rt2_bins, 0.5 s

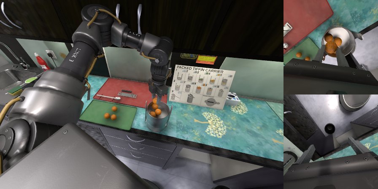R 355 -525 327, 0 0 -100, 0 100 0, 110. L 510 196 223, 0 0 -100, -47 -88 0, 37. Base. Head 33 44. Camera 120 43 658, 61 39 -69, 54 -84 0

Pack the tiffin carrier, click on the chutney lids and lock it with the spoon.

0 128 128 128 128 128 128 0 78 200 118 130 130 136 146 128 128 128 128 128
